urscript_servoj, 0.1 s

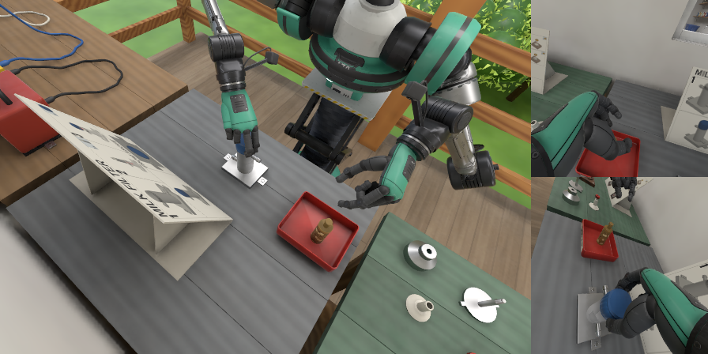R joints 130 51 -121 115 106 -40 2, 476 -82 979, -2 2 -100, 57 82 0, 48, tips 15 14 124, 24 77 125, 6 77 125, -10 42 56, -22 42 51. L joints 35 48 -8 134 43 -85 87, 509 185 1065, 36 -60 -72, -86 -51 0, 25, tips 15 -19 124, 15 -74 125, 6 -44 74, -10 -40 66, -22 -39 60. Torso joints 230. Base. Camera 825 174 1480, -49 -26 -83, -58 81 9
servoj([2.2614, 0.8904, -2.1160, 2.0047, 1.8436, -0.6961, 0.0323]) # right
rq_move(128) # right
set_thumb([0.015, 0.014, 0.124]) # right
set_index([0.024, 0.077, 0.125]) # right
set_middle([0.006, 0.077, 0.125]) # right
set_ring([-0.010, 0.042, 0.056]) # right
set_little([-0.022, 0.042, 0.051]) # right
servoj([0.6134, 0.8305, -0.1480, 2.3322, 0.7572, -1.4909, 1.5109]) # left
rq_move(189) # left
set_thumb([0.015, -0.019, 0.124]) # left
set_index([0.015, -0.074, 0.125]) # left
set_middle([0.006, -0.044, 0.074]) # left
set_ring([-0.010, -0.040, 0.066]) # left
set_little([-0.022, -0.039, 0.060]) # left
set_torso([0.230])
set_base([0.000, 0.000, 0.0000])

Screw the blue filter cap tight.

servoj([2.3696, 0.8469, -2.1971, 2.1084, 1.5167, -0.7186, 0.6548]) # right
rq_move(169) # right
set_thumb([0.018, 0.049, 0.115]) # right
set_index([0.022, 0.060, 0.122]) # right
set_middle([0.005, 0.060, 0.120]) # right
set_ring([-0.010, 0.043, 0.056]) # right
set_little([-0.021, 0.041, 0.051]) # right
servoj([0.6201, 0.8304, -0.1482, 2.3340, 0.7593, -1.4965, 1.5126]) # left
set_ring([-0.010, -0.040, 0.065]) # left
set_torso([0.228])
set_base([0.000, 0.000, 0.0002])
